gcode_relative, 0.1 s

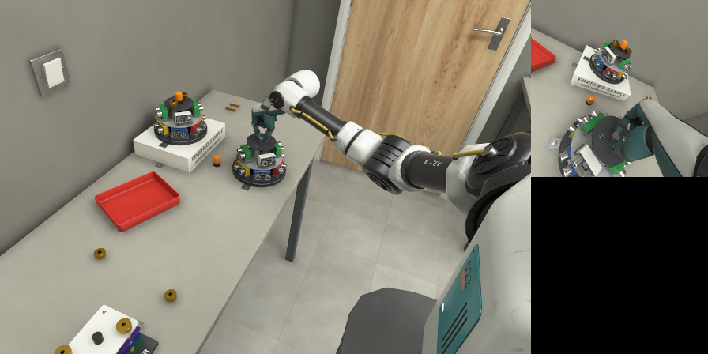R 514 -630 126, 1 2 -100, 91 -41 0, 4, tips 16 33 125, 16 60 126, 7 44 67, -10 41 60, -21 40 54. Base. Camera 190 262 737, 25 -74 -63, -92 -37 7

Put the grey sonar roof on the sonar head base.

G91 G1 X-0.1 Y0.2 Z-2.1 A0.0 B0.0 C0.0 S0.0
